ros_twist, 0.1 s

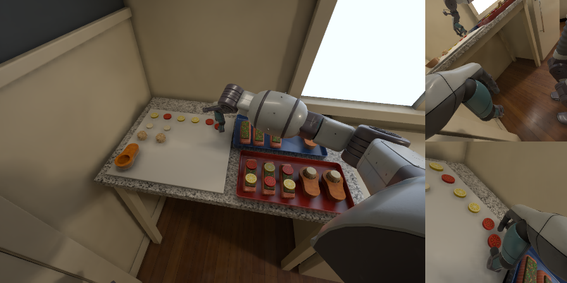R 738 -358 930, 0 -1 -100, 97 -26 0, 30, tips 24 23 135, 25 93 137, 8 54 92. L 271 244 787, 5 -6 -100, -49 87 -8, 35, tips 22 -30 153, 30 -85 155, 6 -86 154. Base. Head -25 46. Camera 112 -34 1542, 63 -29 -72, -42 -91 0

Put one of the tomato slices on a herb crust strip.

right_twist: {linear: {x: 0.004, y: 0.000, z: -0.048}, angular: {x: 0.00, y: 0.00, z: 0.00}}
right_gripper: {position: 0.030}
right_thumb: {thumb_x: 0.000, thumb_y: 0.000, thumb_z: 0.000}
right_index: {index_x: 0.000, index_y: 0.000, index_z: 0.000}
right_middle: {middle_x: 0.000, middle_y: 0.000, middle_z: 0.000}
left_twist: {linear: {x: 0.000, y: 0.000, z: 0.000}, angular: {x: 0.00, y: 0.00, z: 0.00}}
left_gripper: {position: 0.035}
left_thumb: {thumb_x: 0.000, thumb_y: 0.000, thumb_z: 0.000}
left_index: {index_x: 0.000, index_y: 0.000, index_z: 0.000}
left_middle: {middle_x: 0.000, middle_y: 0.000, middle_z: 0.000}
cmd_vel: {linear: {x: 0.000, y: 0.000}, angular: {z: 0.00}}
head: {pan: 0.00, tilt: 0.00}
